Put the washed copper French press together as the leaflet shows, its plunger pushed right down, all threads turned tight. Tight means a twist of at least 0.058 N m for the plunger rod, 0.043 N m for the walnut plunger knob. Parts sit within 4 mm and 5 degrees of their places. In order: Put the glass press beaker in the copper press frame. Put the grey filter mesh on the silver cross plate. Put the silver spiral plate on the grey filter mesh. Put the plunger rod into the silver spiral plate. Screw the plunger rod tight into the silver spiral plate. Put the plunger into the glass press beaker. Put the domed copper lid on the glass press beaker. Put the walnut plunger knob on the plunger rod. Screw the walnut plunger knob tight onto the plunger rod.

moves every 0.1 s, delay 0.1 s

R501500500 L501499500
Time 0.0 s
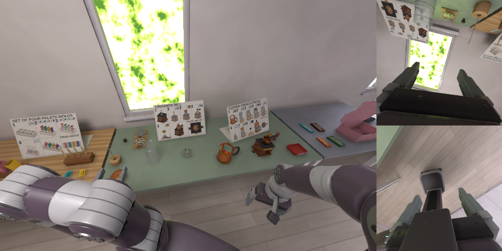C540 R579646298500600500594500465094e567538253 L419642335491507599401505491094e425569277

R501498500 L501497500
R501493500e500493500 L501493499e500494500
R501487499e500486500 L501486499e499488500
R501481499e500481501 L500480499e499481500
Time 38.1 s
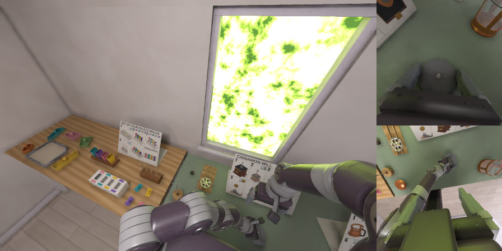C540 R579645298500600500594500465094e566536254 L611746297572570493490500400087e536647291

L498499500
hold
hold
hold
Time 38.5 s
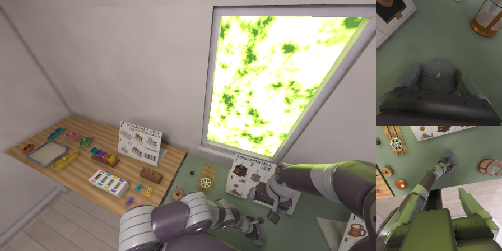C540 R579645298500600500594500465094e566536254 L611746297572570493490500400087e536646291

hold
hold
L499498500500500500510
hold
hold
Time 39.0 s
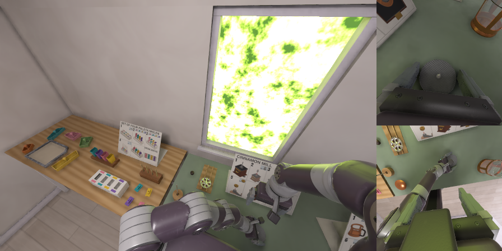C540 R579645298500600500594500465094e566536253 L611746297571570493490500400094e536646291

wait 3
R501500495499502500500 L499497499
R505502490499504500500 L499494499
R512504483498508501500 L498489499
R518506477496513501500e506503496 L498484500500500501500
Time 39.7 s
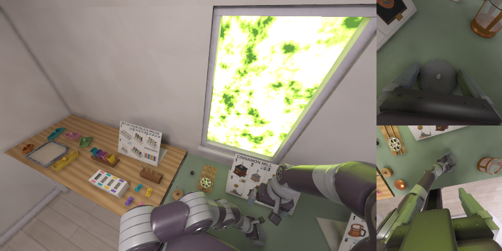C540 R580646296500600499593500462094e567536253 L611745297571570493490500400094e536645291

R523508469495518502500 L495479503
R527510464495521502500 L489477508499499503500
R529510462495524502500 L481477515499497504500
R529511462495526502500 L474480522499496505500
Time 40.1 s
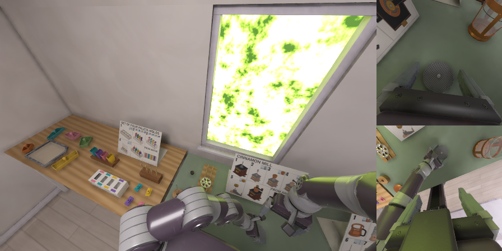C540 R592649282494600493578500438094e573536252 L608735300569572494491499400094e537631294

R529511462496526501500 L466484529499495506500
R530511462496526501500 L461488534499494507500
R530511463497526501500 L458490536499493507500
R531511463498526500500 L457491537498493506500
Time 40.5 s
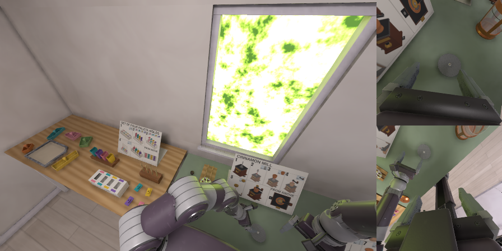C540 R606654267487599492549500413094e584539250 L593729312563577498500498400094e532619303

R531511463499524499500 L457492537498492505500
R530511464499522498500 L458494537499491504500
R527509468499519498500 L457496537499491504500
R522507473499515497500 L457498538500491503500
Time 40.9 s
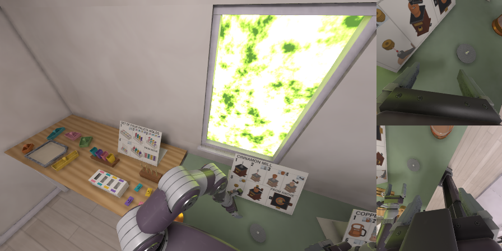C540 R619660252484599497516500401094e595543244 L576726327558581503512495401094e523613314

R516505481499510497500 L457499539500490502500
R509503488499506498500 L456500538500490501500
R504501494 L457499539501489501500
L457499539501489501500
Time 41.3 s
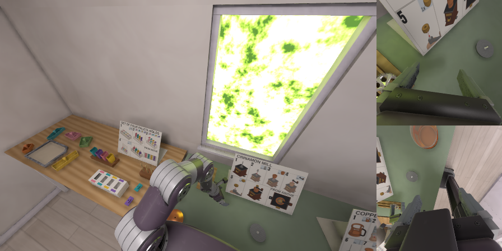C540 R625662245486599499503500400094e599544242 L558726343556582510525495403094e511612323

L457500539502490500500
L458500537503490500500
L463499533503491500500
L469499527503493499500
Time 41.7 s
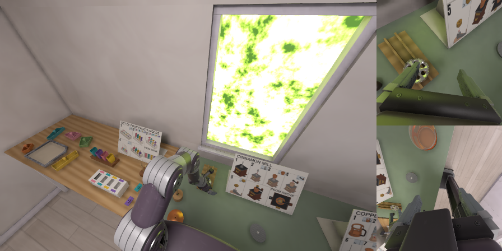C540 R626662245487599499503499400094e599544241 L541726359554582521539498408094e500612330

L478499519502495500500
L486499513502496500500
L493499506
hold
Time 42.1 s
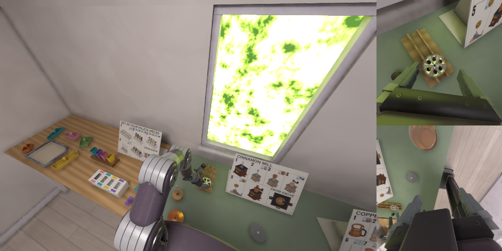C540 R626662245487599499503499400094e599544241 L534725366553581526544500410094e496613331

hold
L499499500
hold
hold
R498499499
